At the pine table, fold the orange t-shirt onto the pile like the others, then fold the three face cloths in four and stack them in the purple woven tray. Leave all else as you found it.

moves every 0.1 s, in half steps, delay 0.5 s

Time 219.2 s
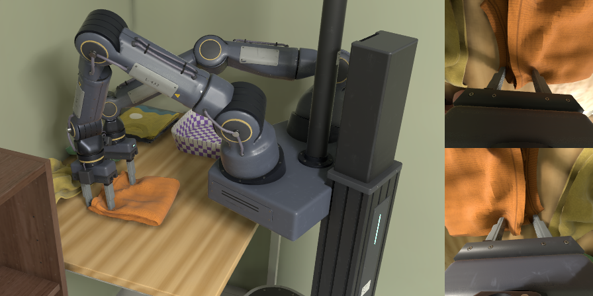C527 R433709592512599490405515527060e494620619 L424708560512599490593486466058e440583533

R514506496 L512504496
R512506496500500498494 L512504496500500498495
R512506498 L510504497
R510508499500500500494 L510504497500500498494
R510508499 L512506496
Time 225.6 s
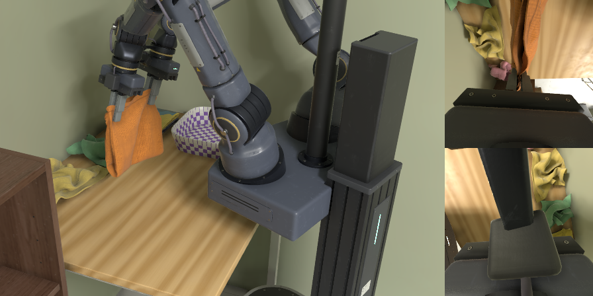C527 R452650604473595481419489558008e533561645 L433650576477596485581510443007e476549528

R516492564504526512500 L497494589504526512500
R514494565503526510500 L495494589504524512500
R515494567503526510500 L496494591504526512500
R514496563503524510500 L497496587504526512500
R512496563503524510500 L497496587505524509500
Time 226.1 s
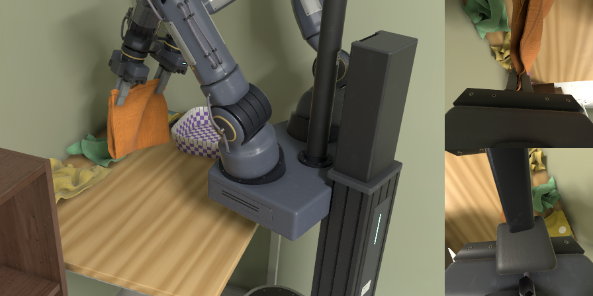C527 R456648620461592491435480573008e544555646 L432648598465594493565519427007e471551538

R510496559505524509500 L497498583505522509500e484526544
R511498555505524507500 L496498581503524510500
R509498553503522506500 L496498579505524507500
R507498552503522506500 L498500577505522505500
R504500532502514504500 L500500544502512504500
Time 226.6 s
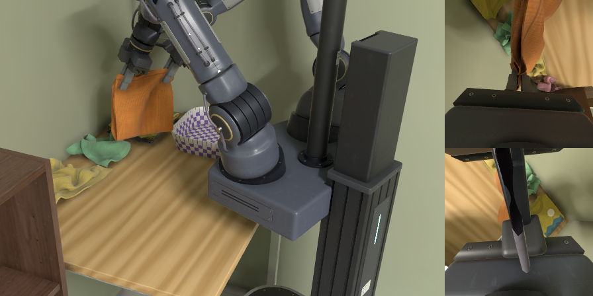C527 R459647638452588503457473586008e552551644 L430647623456589505543527414007e467556552

L502498514
hold
hold
R502498500 L500500498
hold
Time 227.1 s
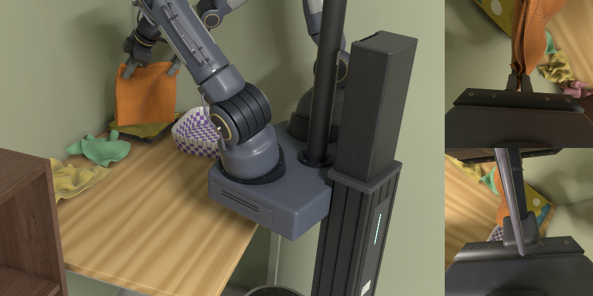C527 R461647654448584517478468592008e553549641 L429647646453586518523532408007e463563564

L500500498
L498500498
hold
L500500498
hold
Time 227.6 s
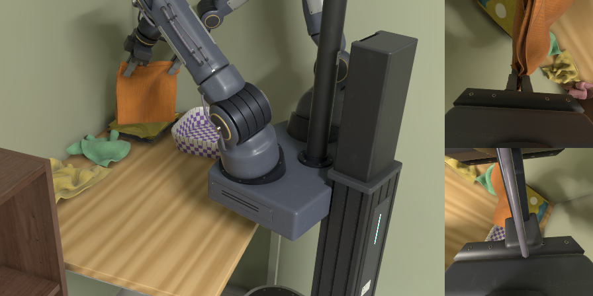C527 R461647655448584518480467592007e553549641 L429647648452586520521533408007e463563565

hold
hold
hold
hold
hold
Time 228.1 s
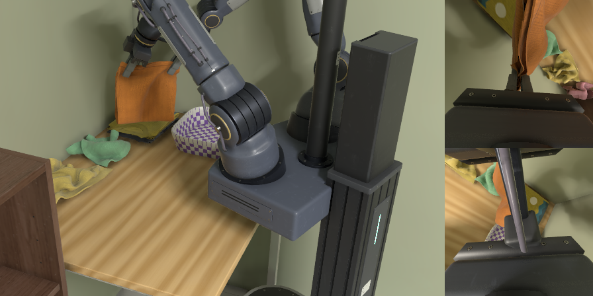C527 R461647655448584518480467592007e553549641 L428647648452586520521533408007e463563565

R503500526504512503500 L501500538502514504500
R503504552507524505500 L500502579507524507500
R500506563507528507500 L498504597507528507500
R500506563507528505500e469504482 L498506597507528505500
R500506561509526505500 L500508595509526505500
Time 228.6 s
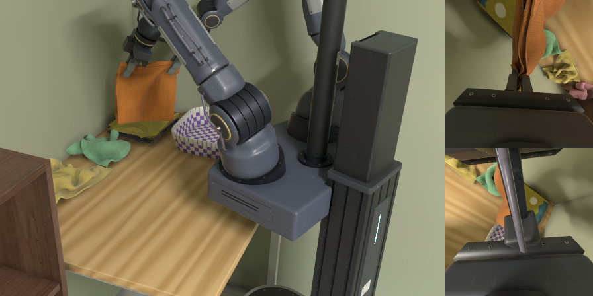C527 R461647655448584518480467592007e553549641 L428647648452586520521533408007e463563565

R500508561508526503500 L500508593511526505500
R496506559508526503500 L500508591510526503500
R497506555508524503500 L499508583508524503500
R496508549508522503500 L500506575508522503500
R495506543506520503500 L501506568508520503500
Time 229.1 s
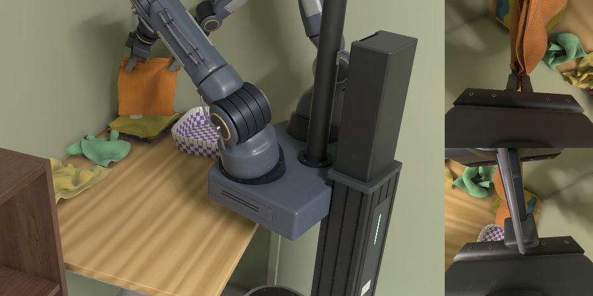C527 R461648668450580532499462593007e548549636 L428648667454583532501537407007e461571575

R499506536506516501500 L500506559506518503500
R500504530506514501500 L500504548506514501500
R499502520504510501500 L500502534504510501500
R499500510502506502500 L501500520502506502500
R502498504
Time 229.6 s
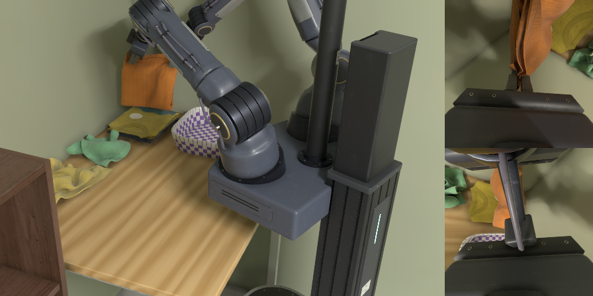C527 R460651684457576548520456587007e537553630 L427651691462579548480544412007e460585587

R502498498500502500500
L500498498502500502500
R502498498
hold
hold
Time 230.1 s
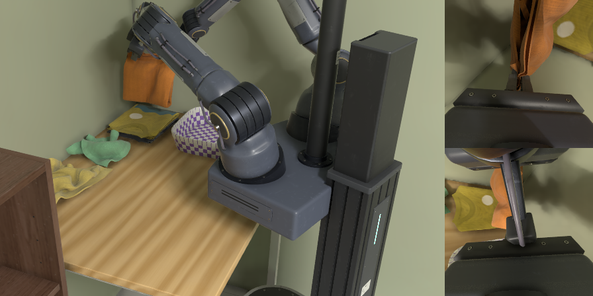C527 R459653692462574556530453583007e531556628 L427653703467577555469546417007e460595594

hold
hold
R504498499 L502498500
R505500505504500499500 L505500505504500499500
R508502513508500497500 L508502513506500497500
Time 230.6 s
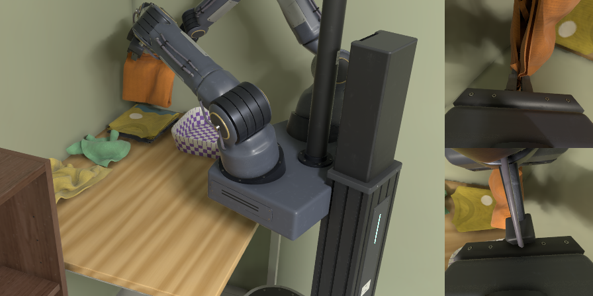C527 R458653692463574556531453583007e531556629 L427653703467576556469547417007e460595594

R511504521510500497500 L511506523510500497500
R514506530514500496500 L514506532514500496500
R517510536515500494500 L515510536515500494500
R517510536517500494500 L515510536517500494500
R514510530518500496500 L514512530518500496500
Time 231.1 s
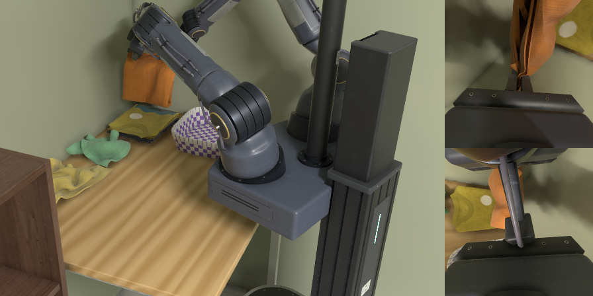C527 R459653693463573557531452582007e530557628 L427653704467576556469548418007e460595594

R513510523516500496500 L511512525516500496500
R510514515511500494500 L508512517512500496500
R507516509510502497500 L506514511512500496500
R505518507510502497500 L505518507510500497500
R505516505510500497500 L502518504508500497500
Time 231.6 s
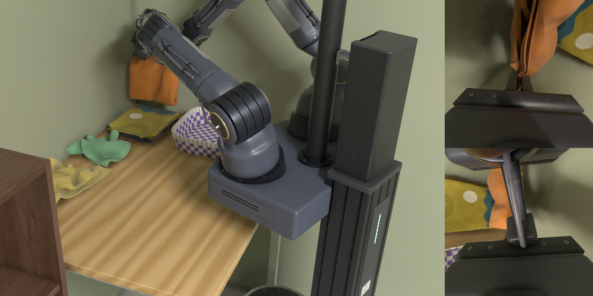C527 R462656701466568565528441576007e522562622 L431656713471570565472559424007e462601598

R504512503508500499500 L502516504508500499500
R504508499506500499500 L502510502506500499500
R502504500
L502500500
R504498499
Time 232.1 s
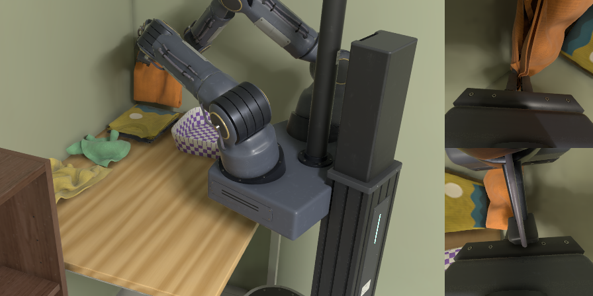C527 R464660706469562572525432569007e511574610 L433660718474564573475568431007e462605600

hold
hold
hold
hold
hold
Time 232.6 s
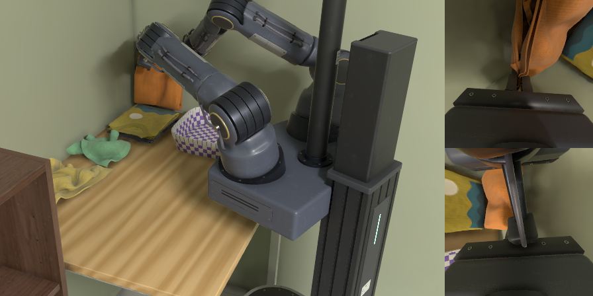C527 R464663707469559574525429566007e506582603 L433663718474561575476571434007e461607600

hold
R501502496 L499502496
R499508492 L499508492e491510495
R498514488 L498514488
R498514484 L498514484
R497510480 L493510481
R495506476 L493506479
R492504473 L493506475
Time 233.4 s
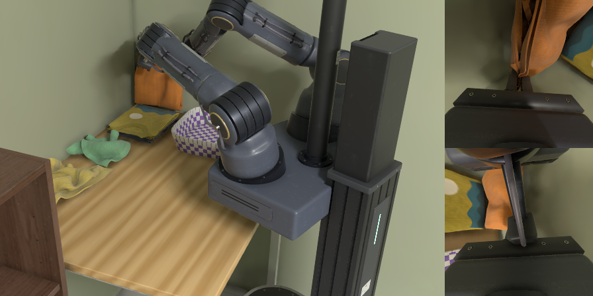C527 R464663707469559574525429566007e505583603 L433663718474561575475571434007e461607600

R492504471 L490504471
R492504469 L490504469
R490504469 L490504469
R492506471 L492506471
R492508473 L492508473
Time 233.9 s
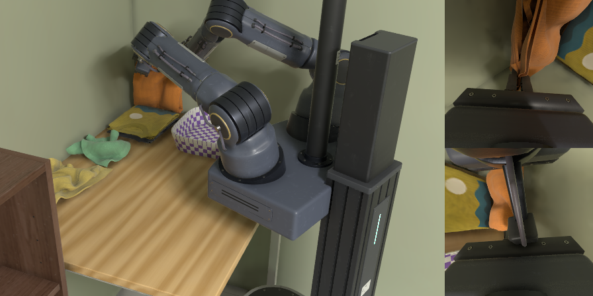C527 R463667702469559575525429566007e504586599 L431667714474561575475571434007e458606597

R493510475 L492510473
R493512475498500500500 L491512475498500502500
R495514474 L493514477
R495514474498500500500 L493514477498500502500
R493516475496500501500 L493514475496500502500
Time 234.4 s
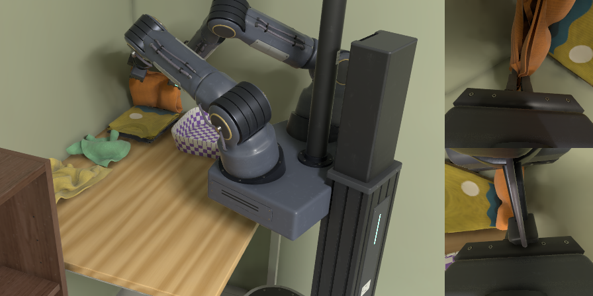C527 R460669694469559575525429566007e505585595 L428669706474561575475571434007e455600592

R493516475496500502500 L495518474
R493520475496500502500 L493522475496498502500
R492526471494500503500 L492526473494500503500
R492530471492500503500 L490530471492500503500
R492532471492500503500 L490534471490500503500
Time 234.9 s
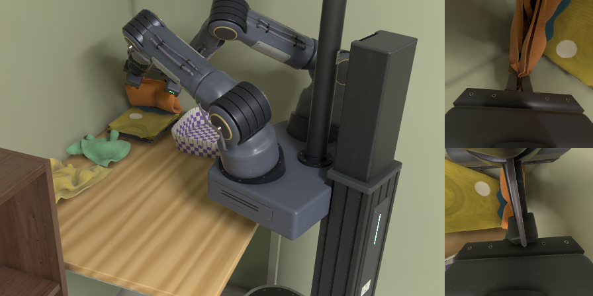C527 R457673687469561573525431568007e506586593 L426672699474562574474569433007e455596589

R495524478492500503500 L495524480492500503500
R496516484494498503500 L498516484494500503500
R499508492 L499508492
L502502498
hold
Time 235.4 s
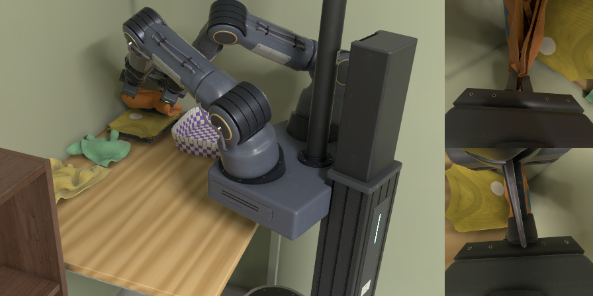C527 R455679681468564570526435571007e505588591 L423679692473565571474565429007e455595589

hold
hold
hold
R501502494498502502500 L499504494498498502500
R500508488494502503500 L498508488496498502500
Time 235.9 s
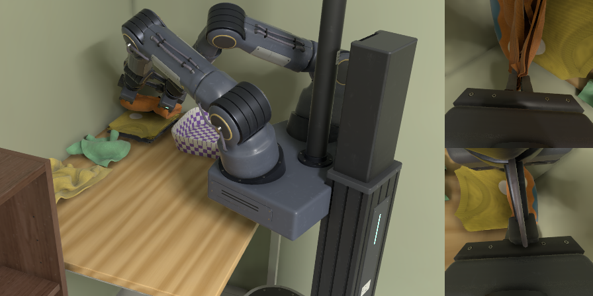C527 R453684677467566568527438574007e504591590 L422683689472568568472562426007e454596589

R498514484492500503500 L496514484494500503500e489512493
R493518481490500503500 L493520479490500503500
R493520477488500504500 L493522477488500504500
R495518478489500506500 L495520478489500506500
R497516480489500506500 L495518480489500506500
R498514482487500506500 L496514484489500506500
R498514486485500506500 L496514484487498506500
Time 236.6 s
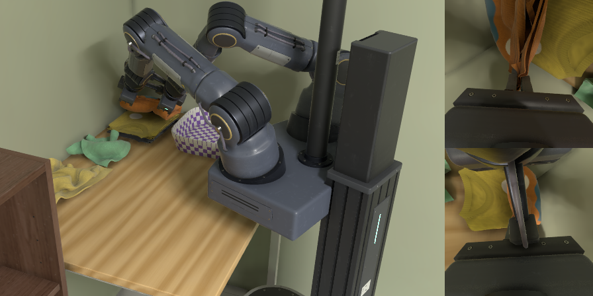C527 R453685676466567566528440575007e504590591 L422685688471569566472560425007e454596589

R496512488487500506500 L498514488487500506500
R498508488489500506500 L499510490489500506500
R501506490492500503500 L499506492492500503500
R501502496496500501500 L501500496494500503500
L500500498
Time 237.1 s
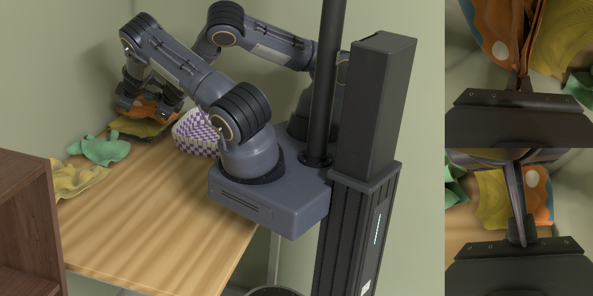C527 R451691670463573558530451582007e504590593 L419691681468575557470549418007e453598588

hold
hold
hold
hold
hold
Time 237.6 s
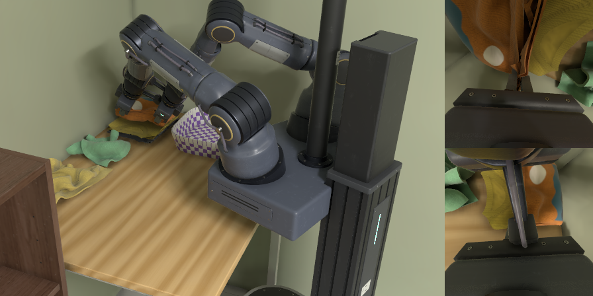C527 R450694668461577551532459586007e504589597 L419694679465579550468541414007e453599589

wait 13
R504498498489500506519 L502496500491500505519
R504496498477500509532 L502494500479500509532
R504496501475500509500e508470561 L504496499477500507500
R502498502477500509540e507478554 L502500500479500507540
R502498500481500509531e509480557 L502498500481500509532
R502498502483500508530 L504498501483500508531
R504500501485500506500 L502498502485500506500
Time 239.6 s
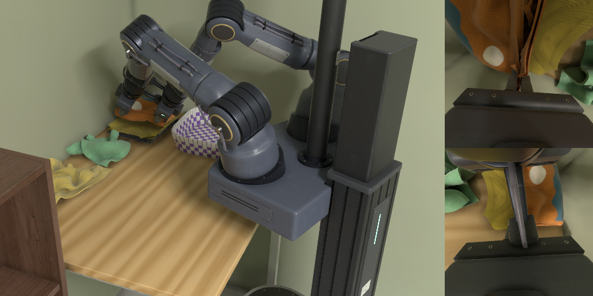C527 R450693668460578549532462587007e504587599 L418693679464580548468538413007e453600589

R504500499487500506500 L502498502487500506500
R502502498487500506500 L500502498487500506500
R499504494488498504500 L501504494489500506500
R499506496490500503500 L501508492492500503500
R501508492494500503500 L499508492494500503497
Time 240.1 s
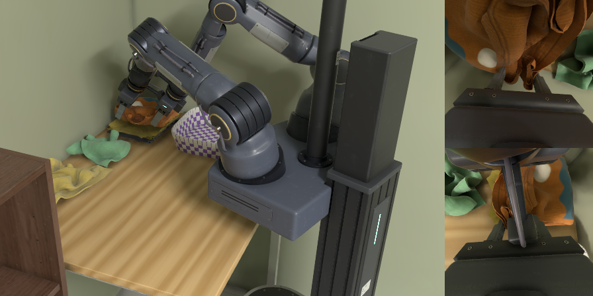C527 R450693668454582532534483592065e506580614 L419693679458585532466518408064e457603595

R498508488494500503497 L496506488494500503500
R496504486496500501505 L496502486496500502495
R496502482496500501500 L496502482496500501500
R495502480498500502504 L495502480498500500497
R495502478498500502500 L493500479498500500500
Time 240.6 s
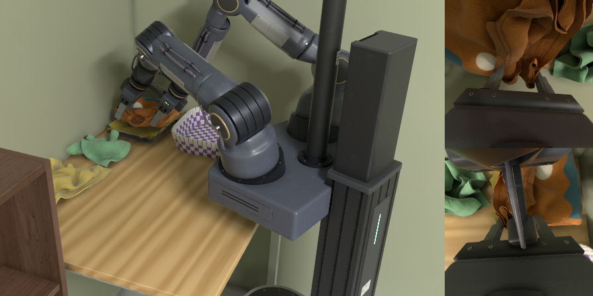C527 R450694668450584523535495594066e508579624 L419694679455586522465506406066e460606598

R495500476498500500497 L491500477498500500497
R493500477 L493500477
R493500479500500500493 L495500478498500502493
R495500478 L495500478
R495500478500500500492 L495500478500500500493
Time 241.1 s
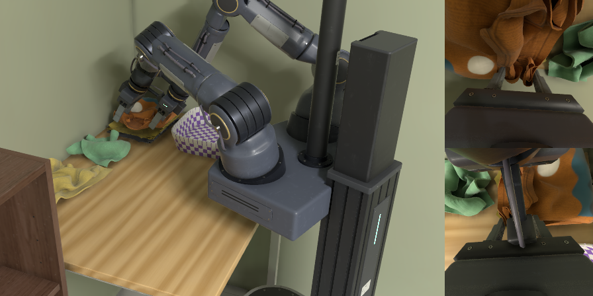C527 R449696664449584519535500594059e508579624 L417696676454587519465502406058e460606598

R493500479 L493500479
R493500481500500500493 L493500479500498500492
R495500480 L493498481
R495500480500500502492 L496498482500500500493
R496500484 L498500484
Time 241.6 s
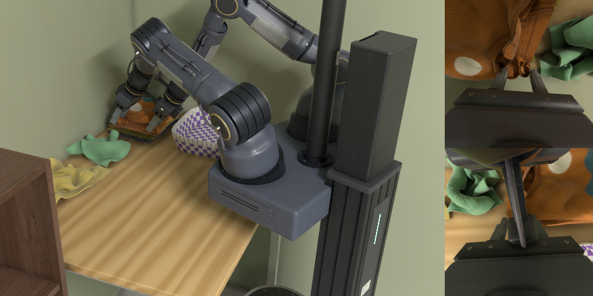C527 R447696658449584519535500594049e507580620 L415696670453586518465500406048e458603595

R498498488 L496498486
R499490490 L497488490
R499480492e510484513 L499480492
R499470494e517474524 L501470494
R501464496e522470533 L499464494
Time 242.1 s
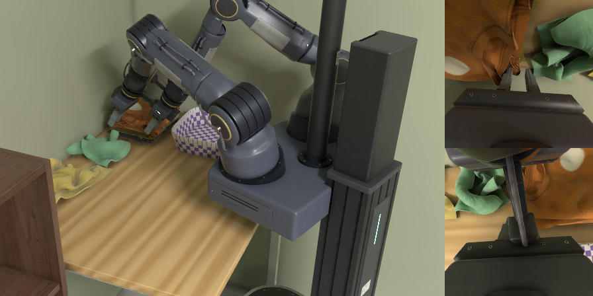C527 R445697653449584519535501594026e507580616 L413697664453586517466500406026e456600592

R501466496e523472535 L501466496
R502476498e518482530 L502474498
R502488500e509492519 L502486500
Re503498510
hold
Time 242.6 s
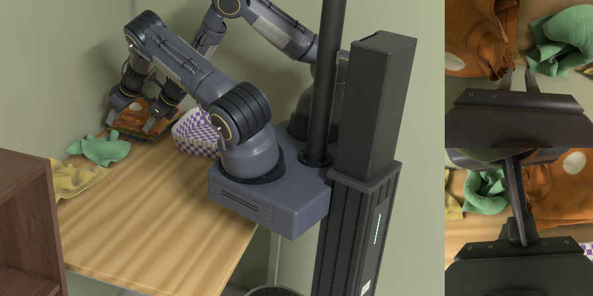C527 R444693650448584519535501594026e508577616 L412693662453586517466500406026e455596590

hold
R502498498
hold
hold
R502498498 L504496499
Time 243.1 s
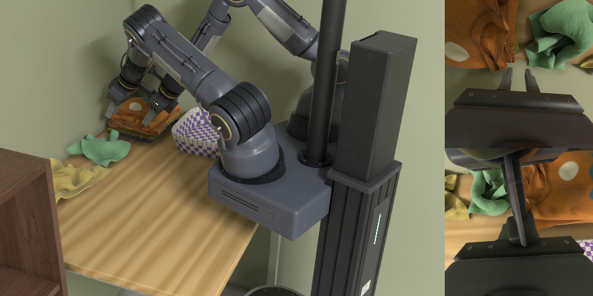C527 R444688650448584519535501594026e512572621 L412688662453587517466500406026e455593588

hold
hold
hold
R504496498 L507500511500500500493
R505492495 L515500524500500500487
R509486493 L524498541
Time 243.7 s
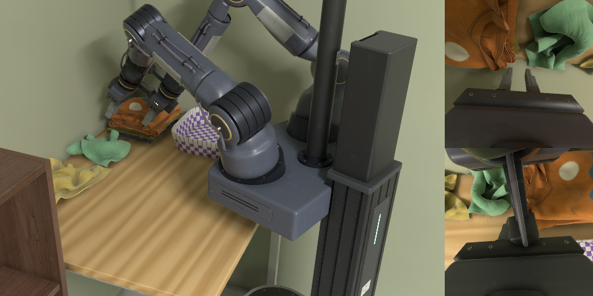C527 R443688650448584519535501594026e512572621 L412687662453586517466500406026e455593588

R513480492500498498500 L529498555500502500482
R515478490 L535498564
R513478492 L534498562500500500493
R513478490 L531498552
R513482490 L523498539
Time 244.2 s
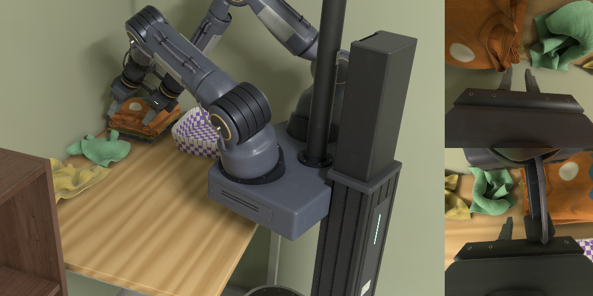C527 R444687649448584519535501594026e513572621 L414687665453587517466500406019e456594590

R509486491 L515504524
R507490491 L510512515
R505490491 L507518509
R505490493 L504512503
hold
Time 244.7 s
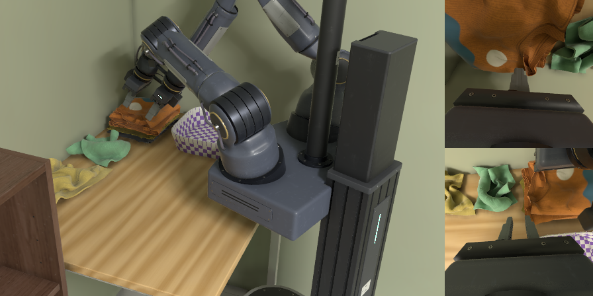C527 R447681647449584518534500594026e518566622 L422687681453587517465500406000e464603600

hold
hold
R521494503500500498500
R540490511499502496500 L502500498
R554486515499502494500
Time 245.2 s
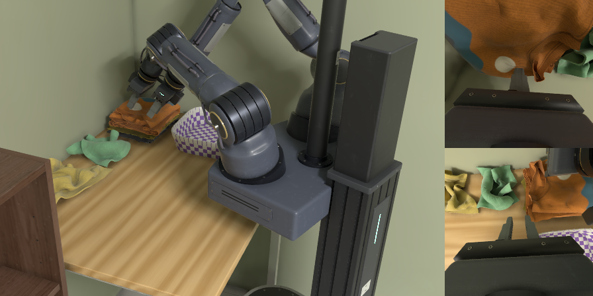C527 R448678645449584518534500594026e520564622 L424691685453587517465500406000e467609604

R560484512499500492500 L502502498
R555484507497500490500 L502508498
R549486502497500490500 L499514496
R538488499497500490500 L498518496
R531490494496500488500 L498516496
R525490493497500490500 L497510492
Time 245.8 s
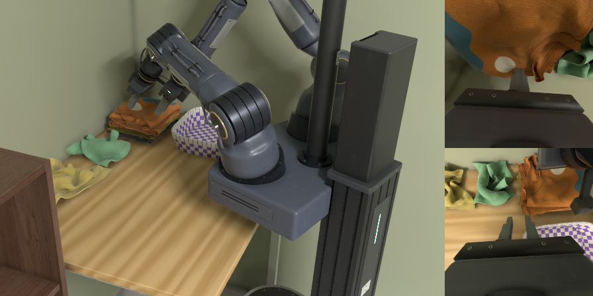C527 R456677647452586518535500594026e525560624 L424691685453587517465500406000e467609604

R519492493497500492500 L494504487
R515492492497500494500 L491502479
R511492494497500494500 L490500473
R509494493497500494500 L488500469
R509494495497500494500 L488500467
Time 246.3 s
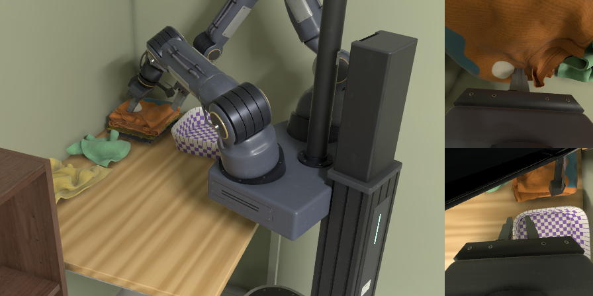C527 R468673648460590516535499594026e536555637 L423695684453587517465500406000e467611604

R509494495 L488502467
R510494497499500496500 L487500465
R507496495499500494500 L487500465
R505496495497500494500 L488500467e481490480
R507496495498500496500 L486502468
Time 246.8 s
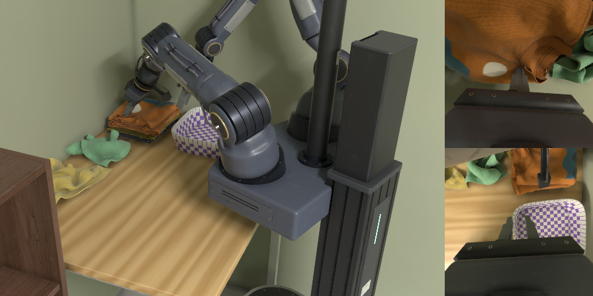C527 R471671647465593513535500594026e540555642 L421696679453587517465500406000e463607601

R508496497499500496500 L485504466
R508496497499500496500 L488502467
R506496497498500496500 L486502468
R506496497498500496500 L488500473
R506496497499500496500 L493496479
